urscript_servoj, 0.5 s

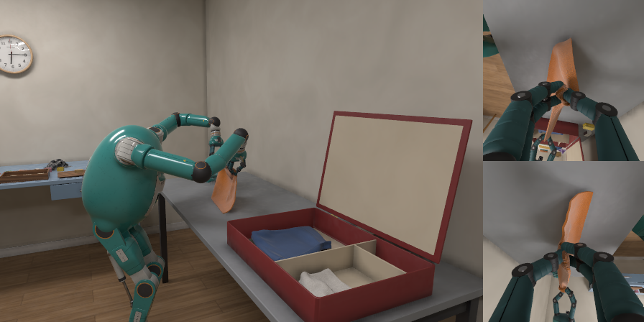R joints 85 36 -34 85 90 -95 -139, 524 -5 214, -9 50 -86, -94 -32 -9, 0, tips 0 -3 142, 12 4 144, -12 8 146. L joints 94 100 -68 117 -62 70 65, 432 283 222, 10 -36 -93, 88 46 -9, 0, tips 0 7 143, 12 -7 144, -12 -8 145. Torso joints 438. Base. Camera 460 -1800 608, 5 98 -18, 100 -5 0
servoj([1.4839, 0.6338, -0.6000, 1.4828, 1.5685, -1.6611, -2.4343]) # right
rq_move(255) # right
set_thumb([0.000, -0.003, 0.142]) # right
set_index([0.012, 0.004, 0.144]) # right
set_middle([-0.012, 0.008, 0.146]) # right
servoj([1.6371, 1.7477, -1.1938, 2.0341, -1.0780, 1.2153, 1.1343]) # left
rq_move(255) # left
set_thumb([0.000, 0.007, 0.143]) # left
set_index([0.012, -0.007, 0.144]) # left
set_middle([-0.012, -0.008, 0.145]) # left
set_torso([0.438])
set_base([0.000, 0.000, 0.0000])

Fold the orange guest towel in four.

servoj([1.4854, 0.6247, -0.6043, 1.4686, 1.5413, -1.6365, -2.3832]) # right
set_thumb([0.000, 0.015, 0.131]) # right
set_index([0.012, -0.009, 0.137]) # right
set_middle([-0.012, -0.010, 0.136]) # right
servoj([1.6257, 1.6604, -1.2020, 1.8653, -1.0580, 1.2667, 1.1367]) # left
rq_move(254) # left
set_thumb([0.000, -0.013, 0.131]) # left
set_index([0.012, 0.008, 0.137]) # left
set_middle([-0.012, 0.009, 0.137]) # left
